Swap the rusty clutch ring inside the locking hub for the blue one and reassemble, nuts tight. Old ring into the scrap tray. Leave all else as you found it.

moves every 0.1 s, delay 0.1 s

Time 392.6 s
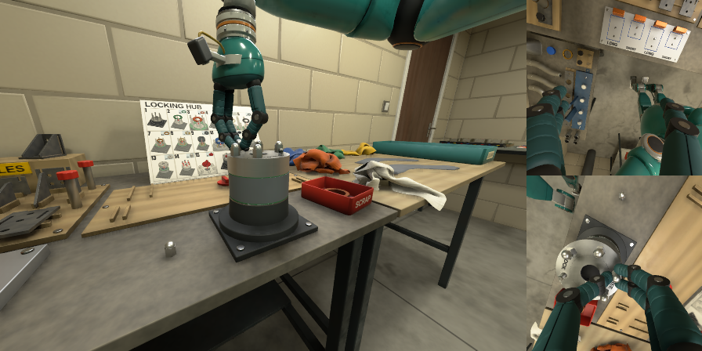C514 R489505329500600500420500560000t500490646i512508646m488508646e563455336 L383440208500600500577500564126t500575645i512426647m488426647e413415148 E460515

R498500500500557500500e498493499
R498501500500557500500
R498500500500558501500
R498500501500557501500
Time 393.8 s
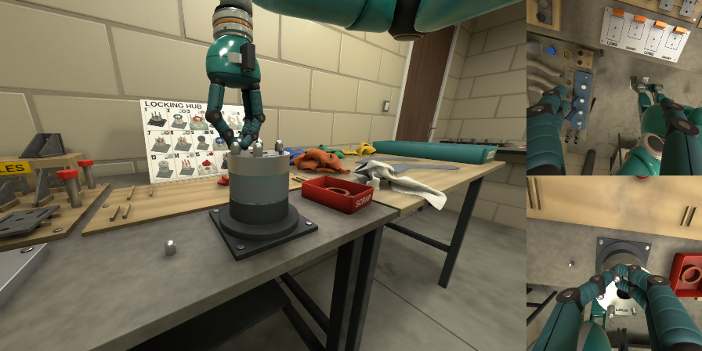C514 R488505329500600500577500564000t500491646i512508647m488508646e562452336 L383439208500600500577500564126t500575645i512426647m488426647e413415148 E460515

R500499501t500499500i500501500m500501500
R500499501500495500500t500498500i500502500m500502500e500496499
R501499500500475500500t500497500i500503500m500503500
R501499500500454500500t500496500i500504500m500504500
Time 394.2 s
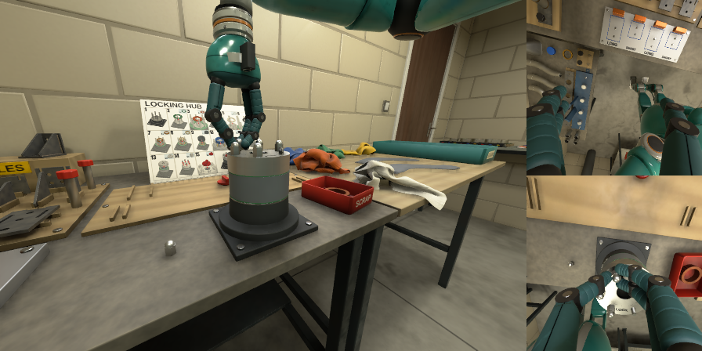C514 R488505329500600500576500565004t500488646i512509647m488510647e562451335 L383439208500600500577500564126t500575645i512426647m488426647e413415148 E460515

R501500500500444500500t500493499i500507499m500507499
R500500500500442500500i500506500m500508500
R501500500500442500500t500497500i500504500m500504500e500501500
R501500500500443500500
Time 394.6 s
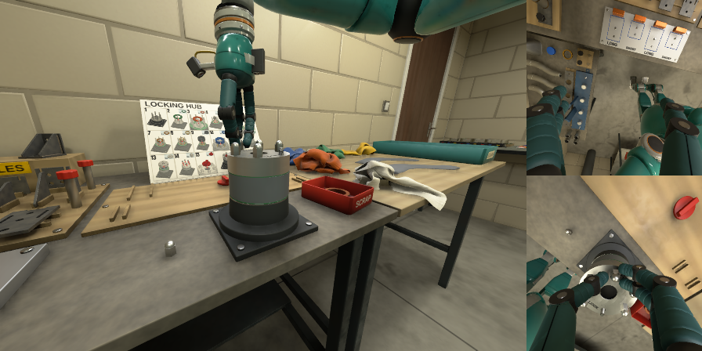C514 R489505329500600500509500600016t500482645i512515646m488516646e562453336 L383439208500600500577500564126t500575645i512426647m488426647e413415148 E460515

R501500500500443500500t500501500m500499500
R501501501500442500500
R501500501500442500500
R500500501501443500500e500503501
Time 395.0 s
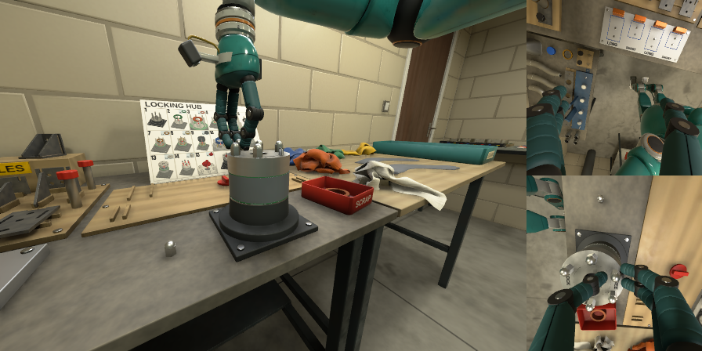C514 R489505329500600500429500571017t500482646i512517647m488517646e563454336 L383439208500600500577500564126t500575645i512426647m488426647e413415148 E460515

R500500501501443500500
R500500501500442499500
R500499501500442499500e499501500
R500501501500443500500
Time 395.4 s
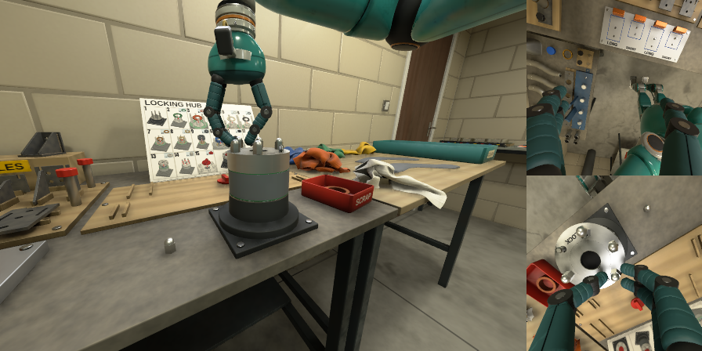C514 R489504330500600500400500491017t500482645i512517647m488517646e562455337 L383438208500600500577500564126t500575645i512426647m488426647e413415149 E460515

R499500500500442500500
R499501500500442499500
R499499501500442500500
R500500501500443500500e500501500
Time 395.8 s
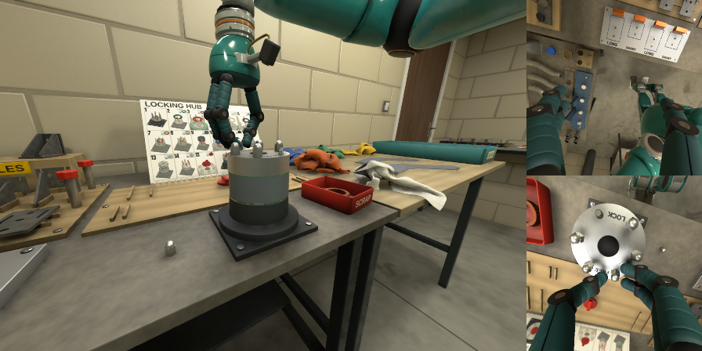C514 R489505330500600500443500418017t500482645i512517647m488517646e562458337 L383439208500600500577500564126t500575645i512426647m488426647e413415148 E460515

R499500500500443500500
R499500500500442500500
R499501500500442500500
R499500500500442500500
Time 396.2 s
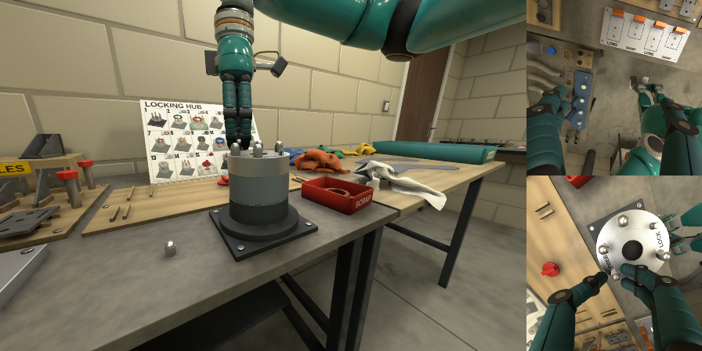C514 R489505330500600500526500403017t500482645i512517647m488517646e561460337 L383439208500600500577500564126t500575645i512426647m488426647e413415148 E460515

R499500499501443500500e498503501
R499501499501447500500t500504500i500496500m500497500
R499500500500466500500t500505500i500495500m500496500
Ri500495500m500496500
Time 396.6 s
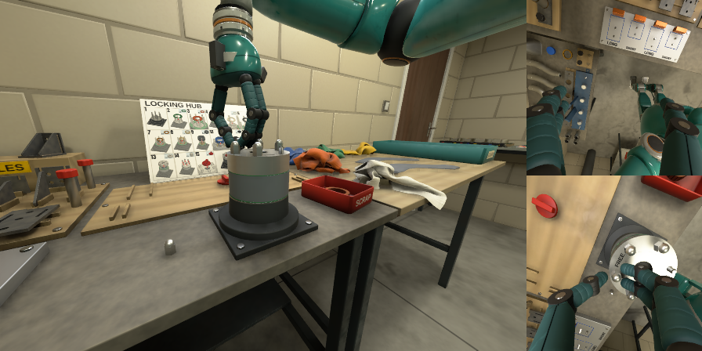C514 R488504330500600500589500455016t500483645i512516647m488516646e561461338 L383439208500600500577500564126t500575645i512426647m488426647e413415148 E460515

Rt500505500i500495500m500496500
R500501500500500500500t500505500i500495500m500496500
Rt500505500i500495500m500496500
Rt500501500i500494500m500501500
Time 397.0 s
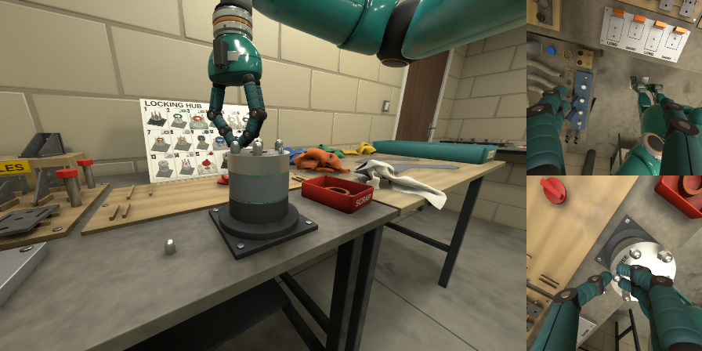C514 R488504330500600500594500465005t500489645i512510647m488512647e560461338 L383439208500600500577500564126t500575645i512426647m488426647e413415148 E460515

R500500500t500502499i500498499m500499499
Rt500506497i500496497m500496498
Rt500508497i500495497m500493498
R500500500500504500500
R500500500500524500500t500507497m500495498
R501500500500546500500e502494499
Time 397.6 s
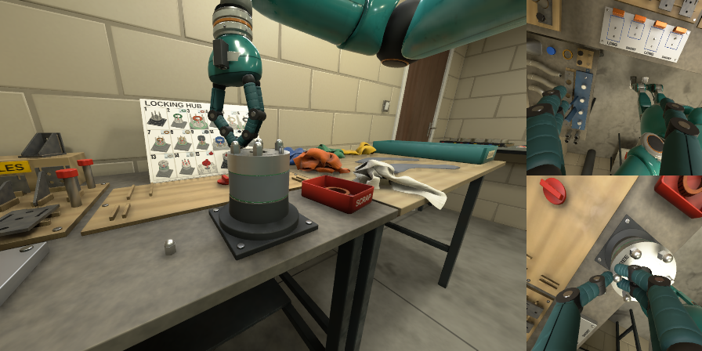C514 R488504330500600500593500463001t500491645i512508646m488510646e560461338 L383439208500600500577500564126t500575645i512426647m488426647e413415148 E460515

R501500501500556500500i500495498m500495498
R501500500500557500500
R501500500500558500500t500507497
R501500500500558500500t500508496i500494497e503494499
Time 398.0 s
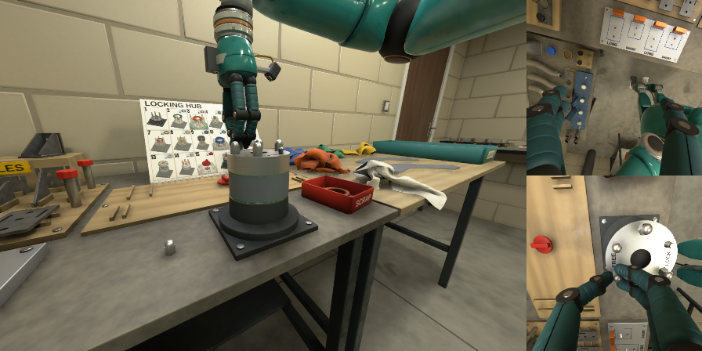C514 R488505330500600500541500409001t500491645i512508646m488510646e561460337 L383439208500600500577500564126t500575645i512426647m488426647e413415148 E460515

R501500499500558501500t500509496i500493497m500494498
R501499499500557501500t500508497i500494498
R500499499499557500500t500509496
R500500498500558500500i500493498
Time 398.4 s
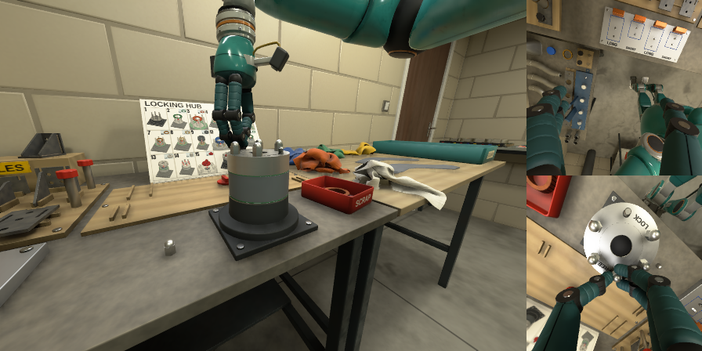C514 R489505330500600500456500410001t500491645i512508646m488510646e562458337 L383439208500600500577500564126t500575645i512426647m488426647e413415148 E460515

R500500498500558500500t500510495e500495499
R499500499500557501500i500494497
R499500499500557501500
R499500499500558500500e500494499
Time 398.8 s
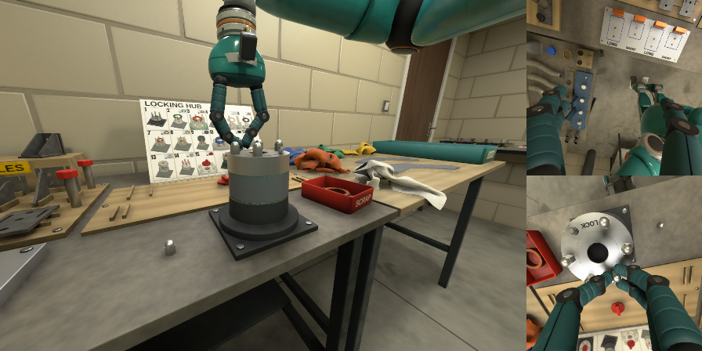C514 R490505330500600500403500475001t500491645i512507646m488509646e563456336 L383439208500600500577500564126t500575645i512426647m488426647e413415148 E460515

R498500499500558500500
R498499499500558500500
R498499500500558501500
R498500500500558501500
